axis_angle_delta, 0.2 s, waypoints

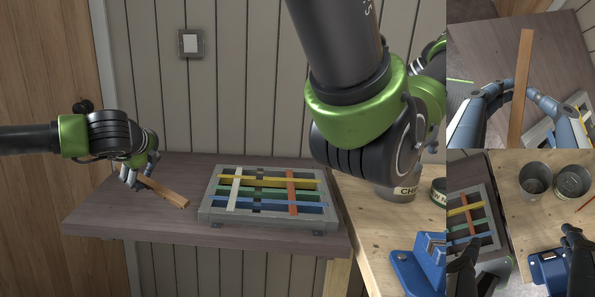R 664 -185 212, 29 14 -95, 41 -91 -1, 126, tips 0 -75 146, 12 74 147, -12 74 147. L 323 271 98, 25 44 -86, 95 7 31, 13, tips 0 15 143, 12 -16 146, -12 -16 146. Base. Camera -79 -365 464, 69 63 -37, 67 -74 -1

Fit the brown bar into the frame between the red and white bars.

right position: 0.0 0.0 0.0
left position: 5.5 -3.1 1.0; rotation: 0.10 -0.66 -0.75 21.3; gripper: 0.0; thumb: 0.0 -2.0 -0.9; index: 0.0 1.7 -0.7; middle: 0.0 1.6 -0.6
base: 0.0 0.0 0.0
